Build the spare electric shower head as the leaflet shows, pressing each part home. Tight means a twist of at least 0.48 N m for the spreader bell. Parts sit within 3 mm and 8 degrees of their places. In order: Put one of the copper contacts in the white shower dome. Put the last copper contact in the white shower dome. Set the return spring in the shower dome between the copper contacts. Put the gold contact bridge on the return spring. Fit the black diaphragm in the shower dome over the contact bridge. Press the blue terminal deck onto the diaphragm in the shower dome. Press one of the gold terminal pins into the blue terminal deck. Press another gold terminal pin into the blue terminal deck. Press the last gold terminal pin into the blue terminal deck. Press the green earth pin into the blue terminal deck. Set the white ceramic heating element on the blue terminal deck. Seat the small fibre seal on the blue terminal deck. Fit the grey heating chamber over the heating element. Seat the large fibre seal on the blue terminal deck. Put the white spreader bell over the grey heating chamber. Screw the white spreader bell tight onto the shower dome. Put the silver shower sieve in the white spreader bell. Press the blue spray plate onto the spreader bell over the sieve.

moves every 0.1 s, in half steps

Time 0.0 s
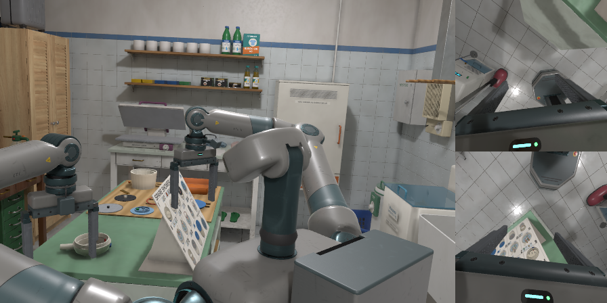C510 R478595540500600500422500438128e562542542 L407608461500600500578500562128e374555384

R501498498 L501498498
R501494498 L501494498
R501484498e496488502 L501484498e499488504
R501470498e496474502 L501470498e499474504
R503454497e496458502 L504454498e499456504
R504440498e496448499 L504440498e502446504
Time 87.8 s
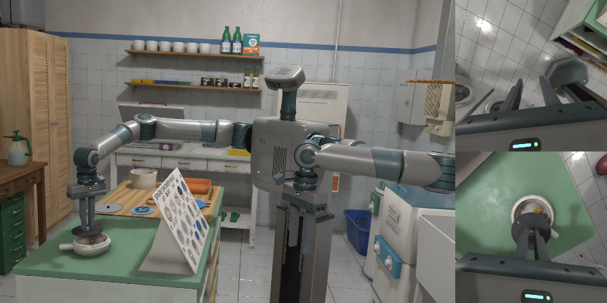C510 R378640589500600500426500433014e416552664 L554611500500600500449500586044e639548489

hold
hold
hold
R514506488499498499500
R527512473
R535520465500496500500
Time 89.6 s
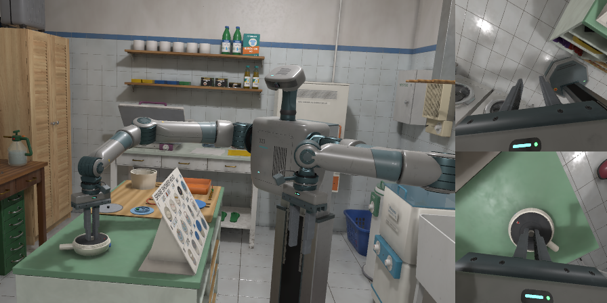C510 R384647583500600500427500431014e416555659 L555611500500600500449500586044e639548489

R500514503
R501516501
hold
hold
hold
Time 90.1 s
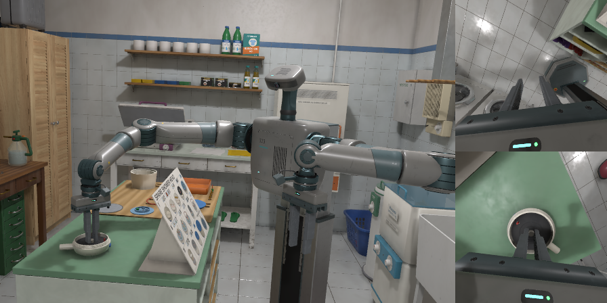C510 R384649583500600500427500431014e416557658 L555611500500600500449500586044e639548490

R500502503500500500510
hold
hold
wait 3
R503472506e500482500 Le496498499
R505448513500500500540e499468510
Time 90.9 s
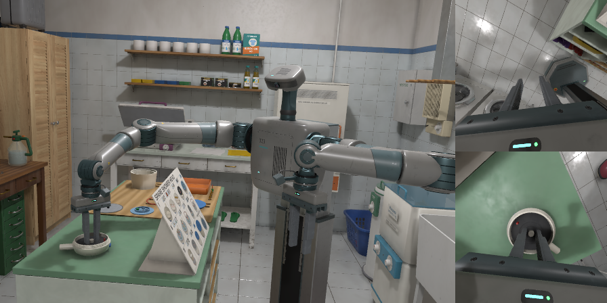C510 R384649583500600500427500431024e416556659 L554611500500600500449500586044e639548489

R510438539500500500540e495458541
R518450571499500499540
R524470604499500499539
R529486625
R531496637
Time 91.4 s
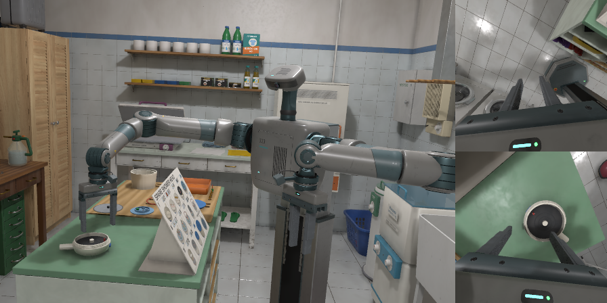C510 R387640594500600499428500431103e415549675 L555611500500600500449500586044e639548490

R534502643
R534504643e512496634
R537506643
R535504642
R537506643
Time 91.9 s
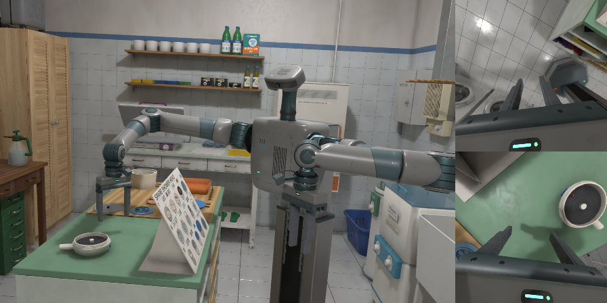C510 R393641623500600499428499431103e417548705 L554611500500600500449500586044e639548490

R535504642
R535506642
R535506642e556520628
R535504642e563522623
R535504642e571524620
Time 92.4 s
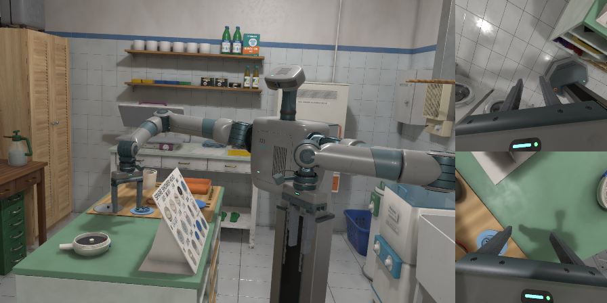C510 R401642654500600499428499431103e428552733 L554611500500600500449500586044e639548489

R537504640
R537508640
R535512636
R530520618
R524526592
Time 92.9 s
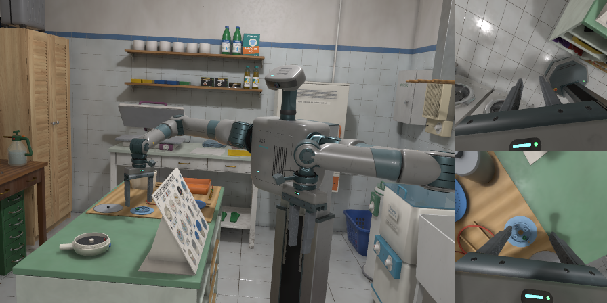C510 R407644682500600499428499431103e446560756 L554611500500600500449500586044e638548489

R516520556
R508512527
hold
hold
R501498501
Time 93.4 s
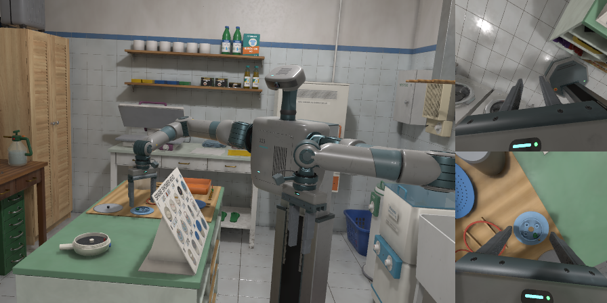C510 R409647689501600500428500431103e451561761 L554611500500600500449500586044e638548489

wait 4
R503496500
hold
hold
R503498500
hold
hold
R501516501500500500485
